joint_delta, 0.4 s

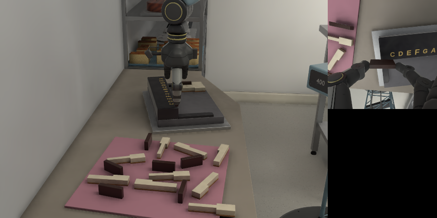R joints 6 30 -25 114 16 39 72, 581 -274 135, -1 -4 -100, -40 -92 4, 61, tips 0 -42 176, 30 126 155, 0 41 179, -30 126 155. Torso joints 490. Base. Camera 1117 880 610, -36 -85 -39, -92 39 0

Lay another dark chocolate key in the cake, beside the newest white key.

R541531391493584531711485t500504499i500500500m500494499r500500500 B500500500
